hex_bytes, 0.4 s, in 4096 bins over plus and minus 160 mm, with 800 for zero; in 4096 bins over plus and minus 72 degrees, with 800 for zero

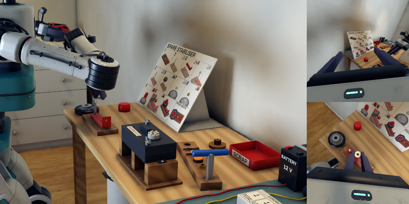R -193 443 1595, 25 87 44, 87 0 -49, 23. L -333 290 1980, 93 17 -34, -29 -24 -93, 128. Base. Camera 560, 0 28 96, 100 -2 0

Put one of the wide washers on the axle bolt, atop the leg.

8686B786E800800800FFF800800800800800800000800800800
